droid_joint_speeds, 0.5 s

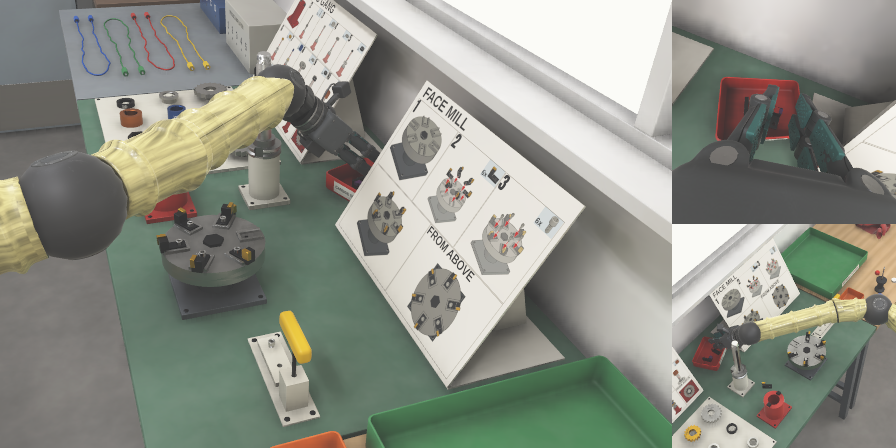R joints 100 2 73 52 67 53 60, 1106 132 95, 75 3 -67, 5 -100 0, 26. Torso joints 475. Camera 571 -915 700, 35 76 -54, 92 -39 5

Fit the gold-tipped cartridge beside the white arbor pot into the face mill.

[0.17, 0.49, 0.02, 1.05, -0.15, -0.07, 0.12, 0.75, 0.001]
